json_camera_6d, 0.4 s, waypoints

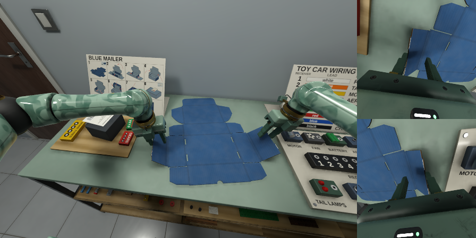R 377 67 563, -20 68 70, 98 10 18, 46. L -86 91 542, 18 67 72, 98 -17 -9, 47. Base. Head 8 46. Camera 1319, 0 -70 -72
{"right": {"position": [0.377, 0.067, 0.563], "rotation": [-0.051, -0.724, 0.688, 0.979, 0.099, 0.176], "gripper": 0.046}, "left": {"position": [-0.086, 0.091, 0.542], "rotation": [-0.063, -0.722, 0.689, 0.981, -0.172, -0.090], "gripper": 0.047}, "base": [0.000, 0.000, 0.000], "head": [0.143, 0.798]}

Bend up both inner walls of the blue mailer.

{"right": {"position": [0.330, 0.061, 0.553], "rotation": [-0.051, -0.724, 0.688, 0.912, 0.248, 0.327], "gripper": 0.045}, "left": {"position": [-0.042, 0.081, 0.534], "rotation": [-0.063, -0.715, 0.696, 0.917, -0.316, -0.242], "gripper": 0.045}, "base": [0.000, 0.000, 0.000], "head": [0.142, 0.798]}
